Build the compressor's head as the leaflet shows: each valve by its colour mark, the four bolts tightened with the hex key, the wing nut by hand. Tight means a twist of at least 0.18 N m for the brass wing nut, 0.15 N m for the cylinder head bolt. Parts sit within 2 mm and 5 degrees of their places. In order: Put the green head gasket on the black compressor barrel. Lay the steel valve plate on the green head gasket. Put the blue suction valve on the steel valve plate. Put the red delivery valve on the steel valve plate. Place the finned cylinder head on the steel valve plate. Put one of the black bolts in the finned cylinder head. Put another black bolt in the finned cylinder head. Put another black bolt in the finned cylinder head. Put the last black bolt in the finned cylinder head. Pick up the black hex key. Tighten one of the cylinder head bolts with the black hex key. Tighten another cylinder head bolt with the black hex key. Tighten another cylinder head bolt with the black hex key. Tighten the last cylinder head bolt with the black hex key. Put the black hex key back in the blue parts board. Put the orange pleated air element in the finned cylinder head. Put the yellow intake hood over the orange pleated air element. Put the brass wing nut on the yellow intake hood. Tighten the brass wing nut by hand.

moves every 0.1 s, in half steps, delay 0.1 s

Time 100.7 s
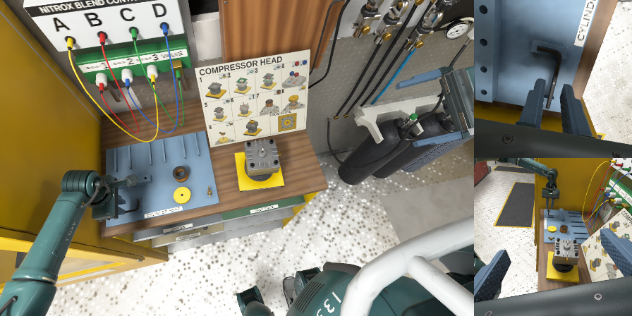C565 R584604323405528488479469593110e667634278 L413686297500600500521500402020e417613224

L490508497
L480518492
L477530489499498498500
L477536489
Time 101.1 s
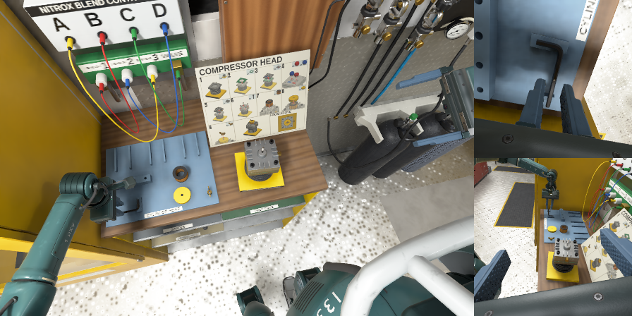C565 R584604323405528488479469593110e667634278 L410689296500600500522500402020e417613224

L485534495
L495530498
L500522500
L500514500
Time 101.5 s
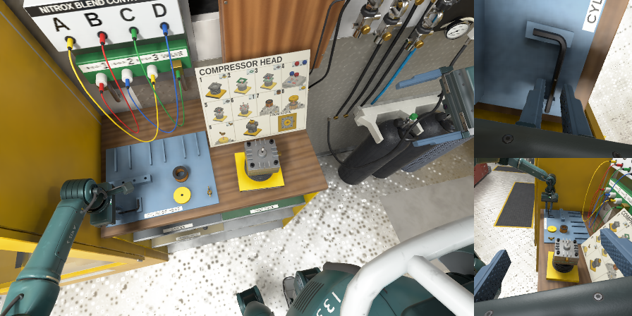C565 R584604323405528488479469593110e667634278 L408696294501600500522500402020e418616225

L500506500
hold
hold
L500500500500500500480
hold
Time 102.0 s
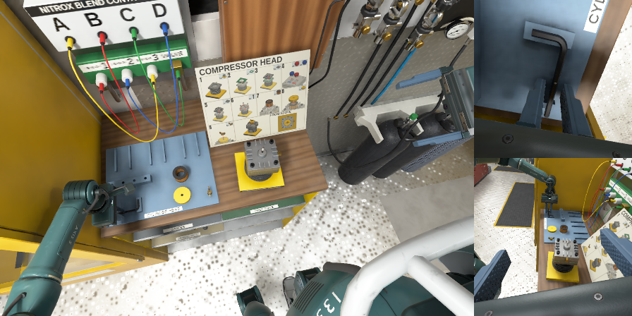C565 R584604323405528488479469593110e667634278 L408697294500600500522500402020e418616225

hold
hold
hold
hold
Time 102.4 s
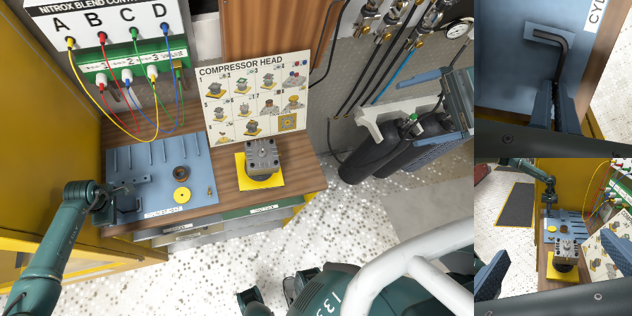C565 R584604323405528488479469593110e667634278 L408697294500600500522500402006e418616225

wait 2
R491502499492502496460 L500482500
R480504499485506493460 L503462501
R465506498474510488460 L518440504500500496500
R456508495464514484460 L539428507503500490500
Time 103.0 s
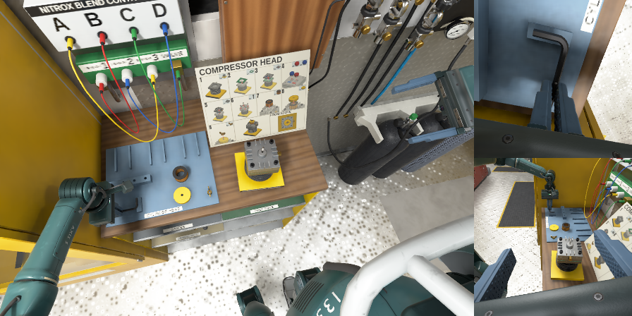C565 R581604322406531488481478596091e667632279 L409692295501600500522500403006e417615224

R449510495459516481460 L564434512503500486500
R449512495457516482460 L584446513504498483500
R449512495457514482460 L593454514504498482500
R449510494460516483460 L594454516503500480500
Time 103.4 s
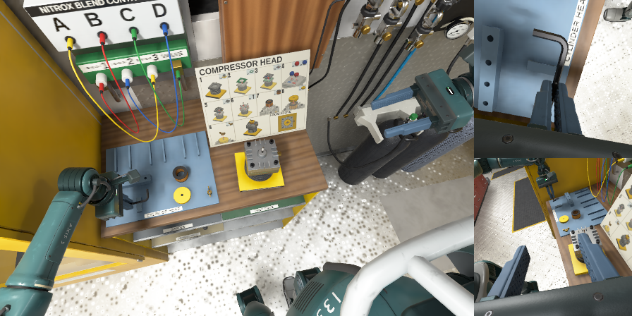C565 R570607321409540487491511599055e665627285 L424678297511599504523501403006e417612221

R447510496461520482500 L594452516505500479500
R447510496461522481500 L591452515505500479500
R449510495461522481500 L592452517505500479500e501490515
R449510495463522480500 L592454517503500480500e502490516
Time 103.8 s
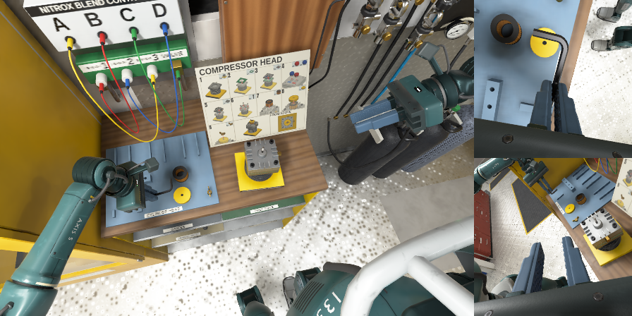C565 R558609320414549486508541591020e658625294 L444668301526596507523501403006e417611223

R449510495463522480500 L594452516503500480500e503496520
R449510495461524482500e456492538 L593454514506500481500e504496522
R449510495463524482500 L591454515506500481500
R451510495465526481500 L591452515503500480500
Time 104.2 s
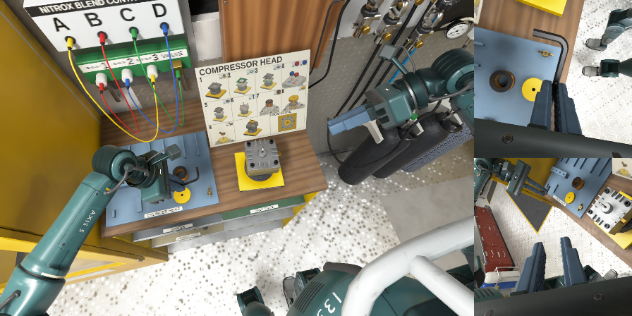C565 R546612319419557484530562572020e650622302 L465657305540591510523501403006e418609228

R449508495465528481500 L592450517505500479500
R449510495465528481500 L592450517506498481500
R451510495467528480500 L591452515506498481500
R451510495468528482500 L591452515505500479500e511494536
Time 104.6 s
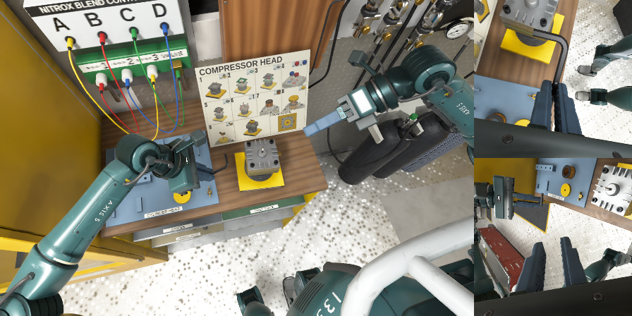C565 R535614318426565484553572546020e639618310 L486646308553584514524501403006e419609235

R457506495473524485500 L589452516505500479500e515492541
R466506496478518487500 L587452515504500482500e519496544
R478504498484514491500 L575458512504500483500e516494537
R487502499492508495500 L559468510503500486500e512494527
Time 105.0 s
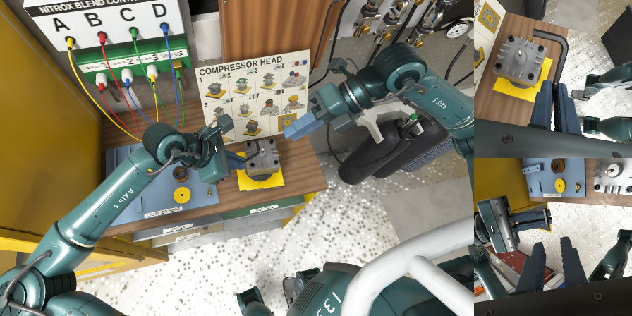C565 R526616317431570482567571522020e629614314 L505635312564575516524500403006e423608244

R493500498497504497500 L541478506503500490500e513500523
R497500499 L526484505502500495500
L513494501
L504498500
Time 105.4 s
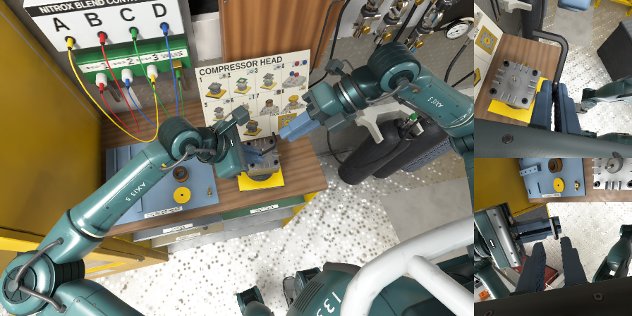C565 R525616316432571483569571518020e627613315 L513631313569571517524500403006e425607250

hold
hold
R492512496500500500504
R485526493
R475534490
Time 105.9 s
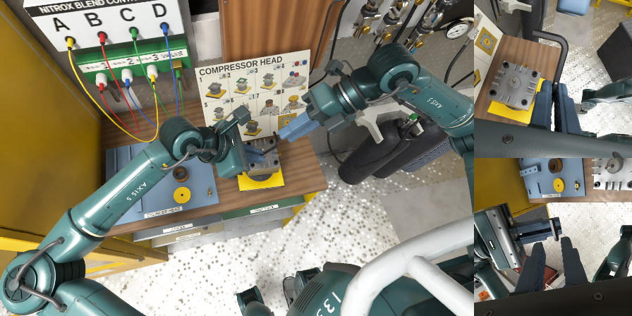C565 R524617316432571483569571518024e627613315 L514631313569571518524501403006e426607250

R470538488
R471536490
R476526494
R482518496
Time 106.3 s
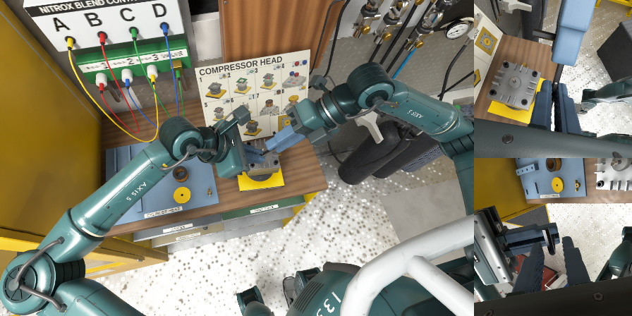C565 R518625314432571482569571518024e624617316 L514631313569571518524501403006e426607250

R489510498
R496506500
hold
R500500500
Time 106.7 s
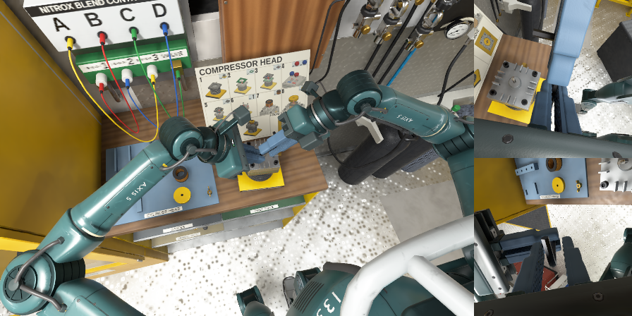C565 R516627313432571482569571518024e622618316 L514631313569571518524501403006e426607250

hold
R500500500500500500476
R500500500
hold
hold
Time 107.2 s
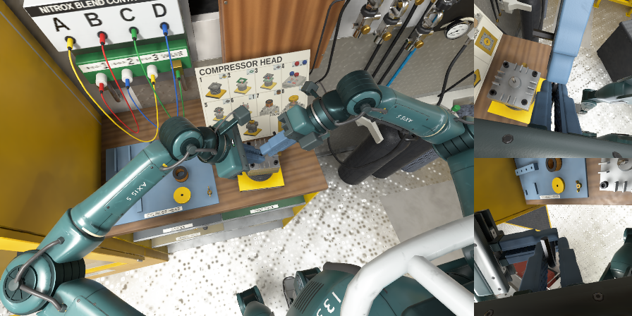C565 R516628313432571483569571518009e622618316 L514631313569571518524501403006e426607250

hold
hold
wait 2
L500500500500500500528
hold
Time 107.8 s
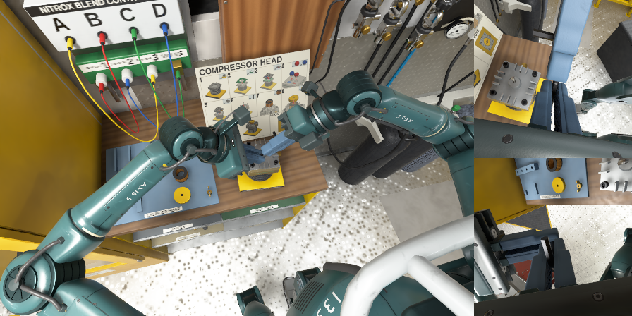C565 R516627313432571482568571518005e622618316 L514631313569571518524501403006e426607250

hold
hold
hold
hold
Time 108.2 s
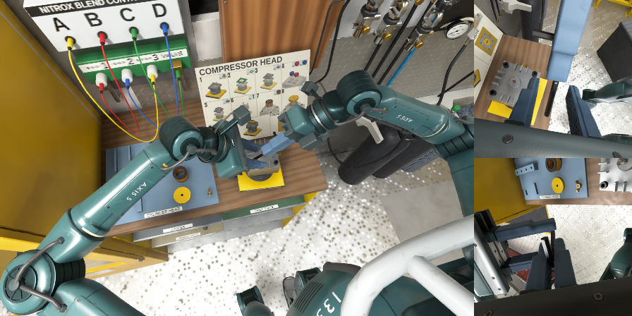C565 R516628313432571483569571518005e622618316 L514631313569570518524501403034e426607250

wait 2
L489488498
R500500500503496501500 L474474495
R503504503521478499500 L453460490
R507510508541458495500 L436454483
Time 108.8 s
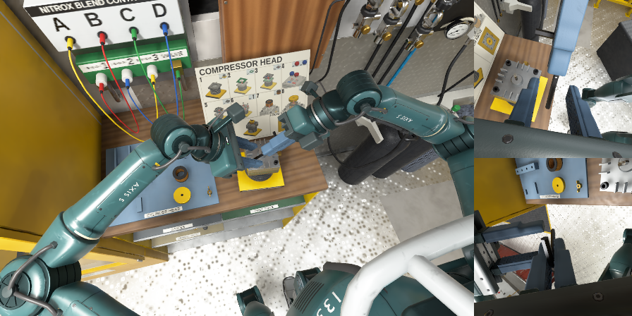C565 R516628313432571482568570522005e622618316 L510627312569570518524501403034e425606248

R508512510548450493500 L422464480
R509514512547446493500 L413480479
R511516513545444494500 L411492478
R514520514544442492500 L413498479
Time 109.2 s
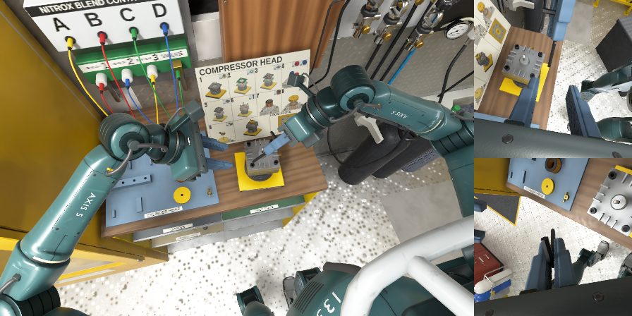C565 R518631316442580484552551568005e619616317 L492620308569570518524501403034e420605237

R516522515541442491500 L427502480
R517526517540440492500 L441502486
R517526517538438492500 L460500489
R517526517535438491500 L474500493
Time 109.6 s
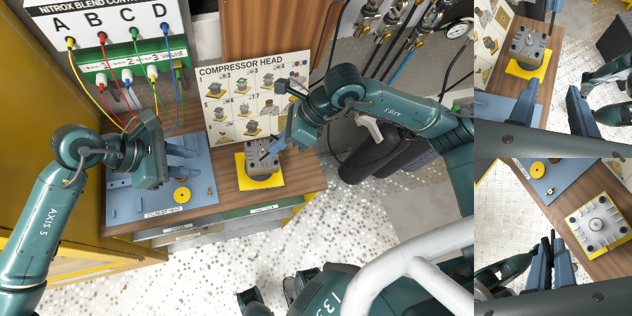C565 R521636319454588487516522596005e617615317 L477621304569570518524501403034e417606227

R516526515534438489500 L488500496
R516524515533436490500
R516524515528434489500
R516524515526434488500 L501500502
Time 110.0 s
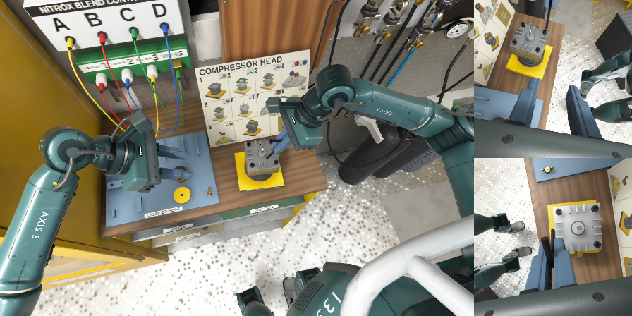C565 R525642323466593491468498595005e615614318 L474620303569570518524501403034e417606225

R513522512525434486500
R508518510523432487500
R505516509520432486500
R507514508519432487500
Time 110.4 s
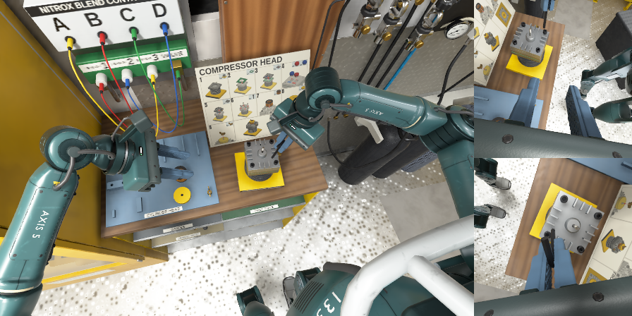C565 R528646325479598494425488565005e611612318 L474620303569570518524501403034e417606225

R507514506516432486500
R502512506513430484500
R499508503511430483500
R496506500507434485500
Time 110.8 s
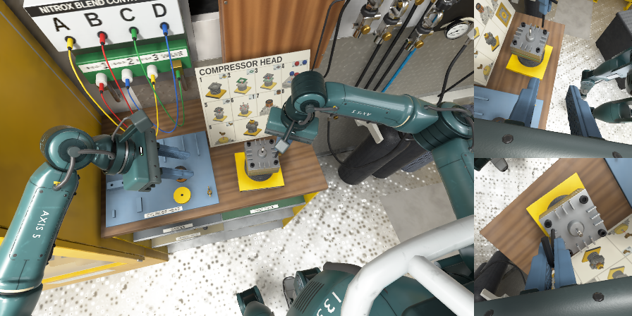C565 R529649327493600498402493516005e606610319 L474620303569570518524501403034e417606225

R498506501505452490500
R501504502502472495500
R500502500501486497500
hold
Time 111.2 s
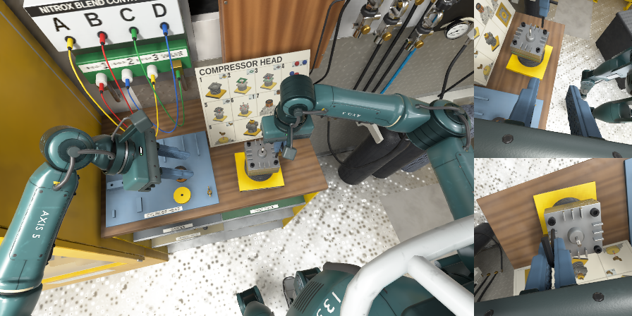C565 R528650327500600500401500485005e602608319 L474620303569570518524501403034e417606225

hold
hold
R500502500
R501504497
R502506493502500499500
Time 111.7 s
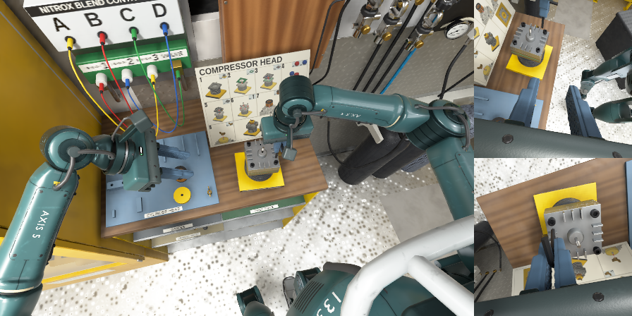C565 R528651327500600500401500484005e602608319 L474620303569570518524501403034e417606225

R501506491
R502506493503498501500
R501508497
R499510498
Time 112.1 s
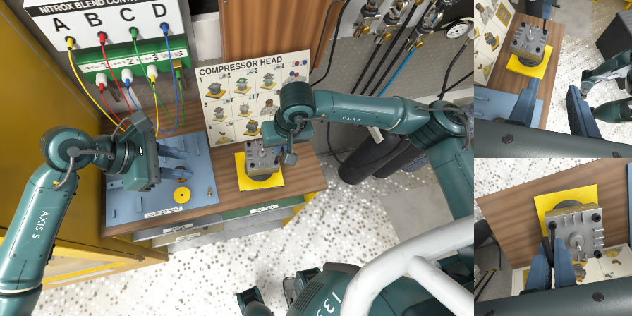C565 R528652325500600502401500483005e602609319 L474620303569570518524501403034e417606225

R499510498
R500508500
R500500500
hold
